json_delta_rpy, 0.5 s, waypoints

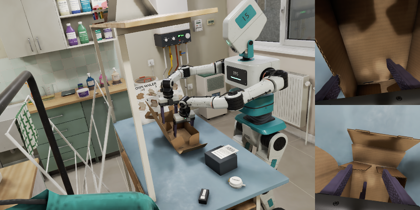R 566 -151 88, 8 0 -100, -100 4 -8, 79. L 517 -67 17, 1 -35 -94, 100 -4 3, 100. Base. Camera 1037 1250 773, -26 -90 -36, -93 33 -15

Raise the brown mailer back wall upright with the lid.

{"right": {"position": {"x": -19.0, "y": 0.3, "z": -16.0}, "rotation": {"roll": 0.0, "pitch": 5.5, "yaw": 0.4}, "grip": 0.54}, "left": {"position": {"x": 1.7, "y": -0.4, "z": -22.3}, "rotation": {"roll": 0.5, "pitch": 1.7, "yaw": 0.0}}, "base": {"forward": -0.1, "left": 0.0, "turn_left": 0.0}}
